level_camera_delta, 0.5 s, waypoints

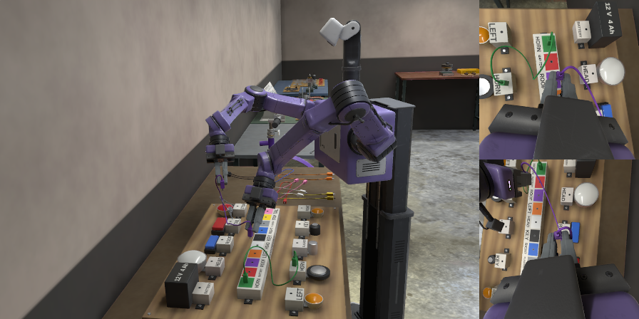R -81 507 1430, 4 80 -59, -100 0 -7, 12. L 11 592 1240, -30 78 -55, -90 -4 44, 12. Base. Camera 749, -1 29 96, 100 4 0

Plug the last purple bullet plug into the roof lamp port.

R490613468509499501488 L501533501502499494488 B500500500
